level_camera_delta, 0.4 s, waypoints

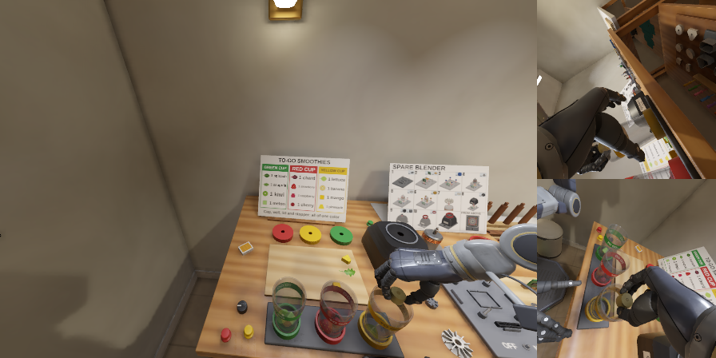R 288 426 218, 0 100 -1, -88 1 47, 23, tips 15 27 124, 24 65 126, 6 66 125, -10 41 62, -22 40 56. L 276 549 133, 8 18 98, -100 0 8, 96, tips 15 12 123, 21 -106 124, 4 -106 125, -13 -107 122, -27 -102 104. Base. Camera 614, 0 50 87, 100 0 0

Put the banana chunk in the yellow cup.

R500511500499498500485t501505499i499497499m500498500r500500500l500500500 L500500501t500500500i500500500m500500500r500500500l499497498 B500500500
